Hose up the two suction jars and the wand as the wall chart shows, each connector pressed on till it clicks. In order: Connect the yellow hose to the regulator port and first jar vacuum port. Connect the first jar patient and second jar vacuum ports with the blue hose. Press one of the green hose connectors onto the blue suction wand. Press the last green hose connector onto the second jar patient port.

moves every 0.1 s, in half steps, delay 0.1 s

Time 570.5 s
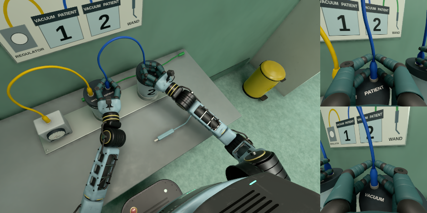C561 R503649379421491560560504580002t518491632i519509631m481513630r481488631e608674304 L467649355477493597597505523002t518509631i519491631m481488630r481513630e464678231

L500494496
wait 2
Rt500540467i500452448m500453454r500548450 Lt500461468i500549446m500548451r500453453
R499496497t500517489i500472481m500474485r500528482 L500496496t500481488i500531477m500530480r500471481
Rt500482500i500511500m500518502r500487501 Lt500513499i500495497m500494499r500506499
Rt500461499i500540500m500535501r500463500 Lt500524500i500475500m500479501r500521501
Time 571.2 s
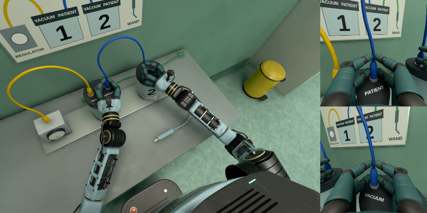C561 R503649379420491560560504580003t518490632i519509631m481514630r481488631e608673304 L467649355478493597597505523003t518510631i519491631m481487630r481513630e464678231

Rt500456498i500547500m500541500r500458499 Lt500527500i500471500m500475501r500523501
R503498495499500497500t500473498i500536499m500527499r500469498 L501502494497502501500t500517501i500476501m500479501
R510490494499496488500t500493499i500514499m500510499r500488499 L504498475490512506500t500505500i500490500m500492500r500508500
R519480489497490476500i500502500r500499500 L508492450478526511500i500499500m500499500r500501500
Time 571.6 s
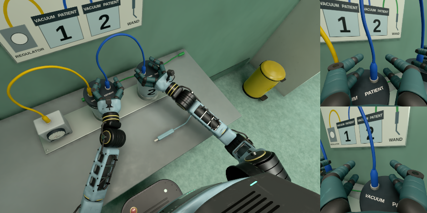C561 R503648378420491560560504580082t518449630i519548631m481548631r481452631e608673304 L467648355478492597597505523052t518535631i519467631m481466631r481533631e464678231

R530474486496482464500i500498500 L515488431468540519500e348422454
R535474484495478453500i500498500 L520490422458550526500t500499500e329384453
R544478489493476447500 L520494421453556530500m500501500e336354456
R552482495492476442500 L520498421450558533500
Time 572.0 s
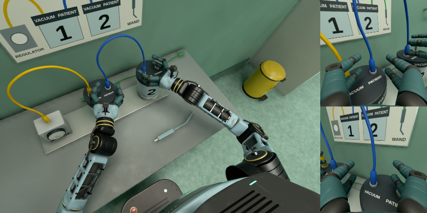C561 R506645377416505553553496585083t518451631i519550631m481550631r481450631e620660314 L470647346496505600599516503053t518535631i519466631m481465631r481535631e444669225

R563486501490476441500 L520502421449556534500
R569486502491474439500 L521502419448556536500
R572488499491472439500 L524504418449554539500
R573490497490468436500 L529506416448552541500
